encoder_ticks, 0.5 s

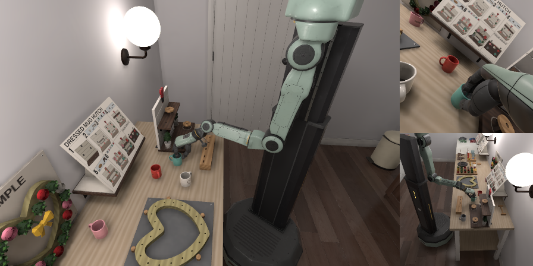R joints 76 -1 94 24 -51 -34, 288 -471 57, 12 -13 -98, 63 -76 18, 4, tips 19 41 148, 31 65 149, 8 65 149, -13 48 77. Torso joints 758. Base. Camera 913 240 896, -61 -54 -58, -66 75 -1
2914,2033,3114,2326,1470,1663,4,19,41,148,31,65,149,8,65,149,-13,48,77,758,0,0,2048

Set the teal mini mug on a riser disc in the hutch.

2899,2012,3203,2223,1440,1815,0,21,62,141,28,54,146,7,54,144,-13,49,71,758,0,0,2048
